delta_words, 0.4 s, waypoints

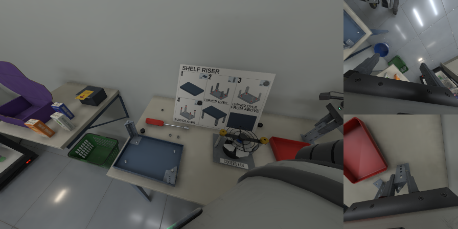R 658 402 309, -1 100 0, 42 0 91, 28. L -458 187 64, 0 100 0, -90 0 -44, 110. Base. Head -26 46. Camera 497, 0 72 70, 100 0 0

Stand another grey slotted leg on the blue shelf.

R left 1 up 11 close 10 L right 0 B500500500 E499499
